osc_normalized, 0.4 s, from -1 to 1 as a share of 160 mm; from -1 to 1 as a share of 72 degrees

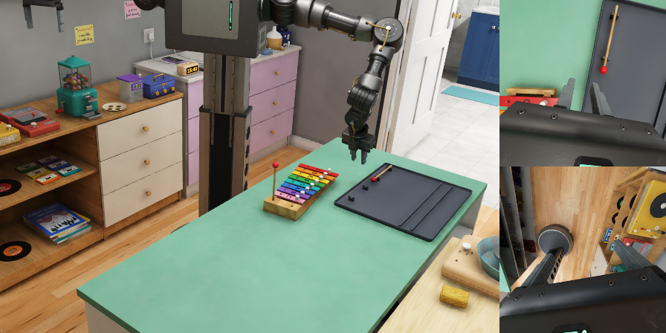R 350 -528 1287, 0 0 -100, 0 -100 0, 110. L 183 595 886, -35 12 -93, 43 90 -5, 30. Base. Camera 1979 585 1688, -88 -19 -44, -24 97 5

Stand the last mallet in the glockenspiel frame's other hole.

[0.000, 0.000, 0.000, 0.000, 0.000, 0.000, -1.00, -0.528, 0.480, -0.030, 0.142, 0.251, 0.010, 0.46, 0.000, 0.000, 0.000]
